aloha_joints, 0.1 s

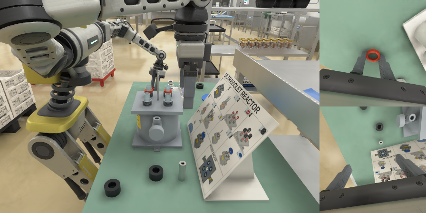R joints 138 57 -125 100 -65 93 -144, 420 -309 331, 0 0 -100, 0 100 0, 110. L joints 87 83 -121 82 -76 69 -149, 300 512 16, -20 -16 -97, 61 -79 0, 32. Torso joints 377. Base. Camera 370 -763 523, -2 89 -45, 100 3 1
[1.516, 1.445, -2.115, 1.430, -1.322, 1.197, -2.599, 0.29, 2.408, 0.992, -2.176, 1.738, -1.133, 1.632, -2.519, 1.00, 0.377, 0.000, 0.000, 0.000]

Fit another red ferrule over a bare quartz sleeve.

[1.576, 1.506, -2.063, 1.492, -1.358, 1.294, -2.519, 0.20, 2.409, 0.993, -2.176, 1.738, -1.133, 1.632, -2.518, 1.00, 0.377, 0.000, 0.000, 0.000]
